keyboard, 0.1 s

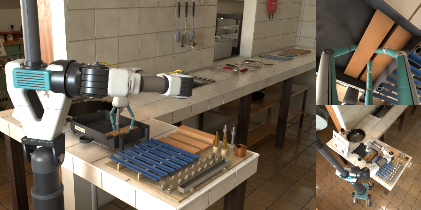R -168 691 1665, 0 100 0, 74 0 -67, 53, tips 0 -45 200, 21 17 198, -20 17 198. Base. Camera 743, 1 31 95, 100 -2 0

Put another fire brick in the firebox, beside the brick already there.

> w1 x15
